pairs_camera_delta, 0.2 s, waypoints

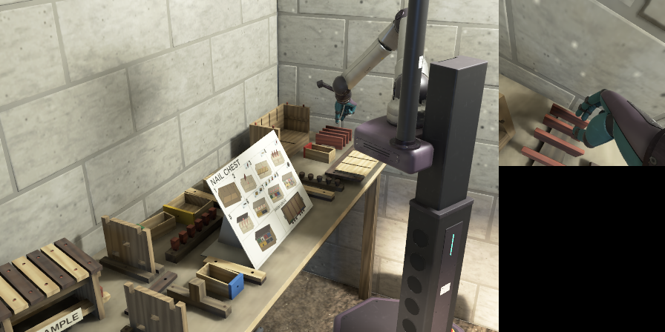R 388 -205 2298, -11 81 57, 51 -45 73, 19, tips 15 29 124, 24 64 125, 6 63 125, -10 40 66, -22 40 60. Base. Camera 930, -3 -90 -43

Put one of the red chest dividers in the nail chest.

position x=+1 y=+2 z=+7 grip=-1 thumb thumb_x=+0 thumb_y=+0 thumb_z=+0 index index_x=+0 index_y=+0 index_z=+0 middle middle_x=+0 middle_y=+0 middle_z=+0 ring ring_x=+0 ring_y=+0 ring_z=-1 little little_x=+0 little_y=+0 little_z=+0 | base forward=+0 left=+0 turn_left=+0.0
